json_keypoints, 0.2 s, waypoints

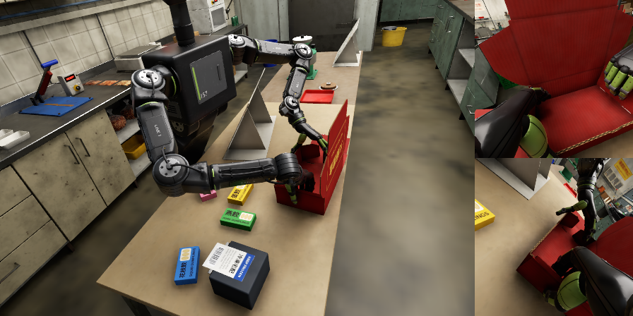R 470 -83 822, 7 2 -100, -24 97 0, 20, tips 16 26 124, 21 61 125, 4 60 125, -13 59 121, -28 58 109. L 424 115 834, 13 -49 -86, -99 -13 -7, 96, tips 17 25 115, 21 -115 118, 4 -118 117, -11 -117 116, -30 -116 94. Base. Camera 782 -686 1455, -55 62 -56, 80 59 -14
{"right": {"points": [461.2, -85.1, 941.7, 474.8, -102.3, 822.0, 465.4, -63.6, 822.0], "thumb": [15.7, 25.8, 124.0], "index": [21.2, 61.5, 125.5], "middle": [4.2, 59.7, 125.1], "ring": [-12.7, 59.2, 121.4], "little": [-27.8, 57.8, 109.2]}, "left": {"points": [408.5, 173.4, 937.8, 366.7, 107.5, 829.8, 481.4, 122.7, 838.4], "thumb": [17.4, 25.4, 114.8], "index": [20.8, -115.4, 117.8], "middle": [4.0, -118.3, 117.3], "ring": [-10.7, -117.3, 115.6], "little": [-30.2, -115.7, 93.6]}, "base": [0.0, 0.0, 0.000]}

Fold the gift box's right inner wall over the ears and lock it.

{"right": {"points": [461.6, -85.2, 941.6, 473.5, -95.2, 821.9, 467.6, -71.1, 821.9], "thumb": [16.0, 29.2, 123.2], "index": [21.1, 58.5, 124.7], "middle": [4.2, 58.8, 124.8], "ring": [-12.7, 59.1, 121.4], "little": [-27.7, 58.1, 109.2]}, "left": {"points": [411.8, 176.3, 933.7, 369.5, 109.2, 826.6, 484.2, 124.5, 834.4], "thumb": [14.8, 21.3, 116.6], "index": [20.8, -116.6, 116.6], "middle": [4.0, -119.5, 116.5], "ring": [-13.2, -115.3, 116.8], "little": [-27.8, -112.0, 96.4]}, "base": [0.0, -0.1, 0.000]}
